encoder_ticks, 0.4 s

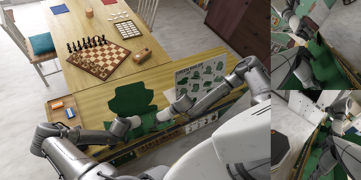R joints 52 55 -112 113 12 -16 36, 395 -142 786, 0 -3 -100, 15 99 -3, 74, tips 9 -10 133, 15 113 134, 6 47 81, -11 43 72. L joints 57 36 -114 97 -14 -20 57, 465 10 767, 28 0 -96, -3 100 -1, 51, tips 11 -4 134, 15 -96 135, 7 -47 79, -11 -43 70. Torso joints 844. Base. Camera 90 241 1779, 50 -29 -82, -43 -90 6
2639,2677,772,3339,2183,1862,2456,74,9,-10,133,15,113,134,6,47,81,-11,43,72,2694,2456,750,3151,1893,1819,2696,51,11,-4,134,15,-96,135,7,-47,79,-11,-43,70,844,0,0,2048

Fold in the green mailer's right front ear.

2629,2660,775,3341,2176,1846,2456,75,9,-10,133,16,114,134,6,47,81,-10,43,72,2675,2455,762,3129,1883,1838,2694,49,11,-6,134,16,-95,136,7,-47,78,-11,-43,71,843,0,0,2048
